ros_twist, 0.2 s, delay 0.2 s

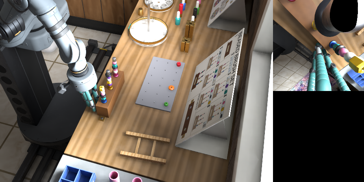R 418 -246 32, 12 1 -99, 99 0 12, 27. Base. Camera 838 -956 1122, -19 59 -78, 96 29 -2

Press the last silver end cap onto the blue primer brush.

twist: {linear: {x: 0.003, y: 0.002, z: -0.025}, angular: {x: 0.00, y: 0.00, z: 0.00}}
gripper: {position: 0.027}
cmd_vel: {linear: {x: 0.000, y: 0.000}, angular: {z: 0.00}}
